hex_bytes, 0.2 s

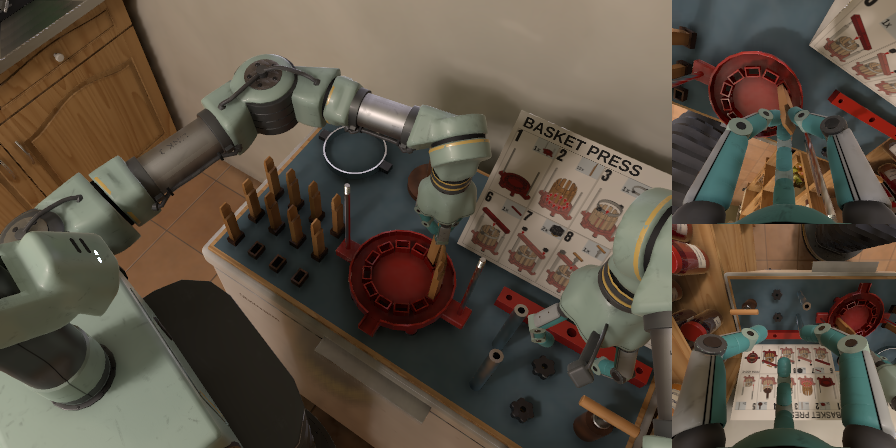R 269 628 219, 0 100 0, -43 0 91, 44, tips 0 -30 146, 26 15 146, -26 15 147. L 158 798 477, 4 100 1, 91 -4 42, 4, tips 0 14 148, 7 -5 147, -8 -4 148. Base. Camera 990, -2 85 52, 100 3 0

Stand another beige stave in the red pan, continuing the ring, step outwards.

800800800800800800B098008008008008008008008008007FE7F38377E4804805FFF800800800800800800800800800800800800
